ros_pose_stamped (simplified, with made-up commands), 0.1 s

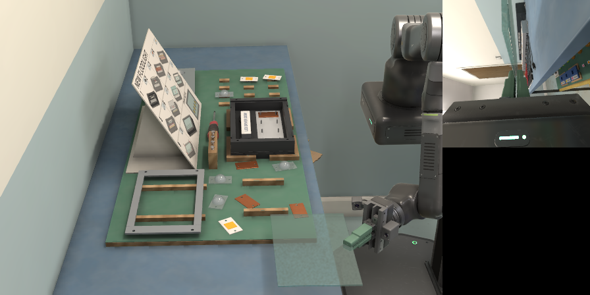R 321 631 69, 71 70 1, 1 0 -100, 3. Base. Camera 556 1758 932, 2 -87 -49, -100 -1 -3
pose: {position: {x: 0.3213, y: 0.6314, z: 0.0694}, orientation: {x: -0.650, y: 0.271, z: -0.273, w: 0.655}}
gripper: {position: 0.0026}
base: {forward: 0.0000, left: 0.0000, turn_left: 0.000}

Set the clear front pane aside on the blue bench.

pose: {position: {x: 0.3170, y: 0.6486, z: 0.0446}, orientation: {x: -0.652, y: 0.270, z: -0.273, w: 0.654}}
gripper: {position: 0.0004}
base: {forward: 0.0000, left: 0.0002, turn_left: 0.000}
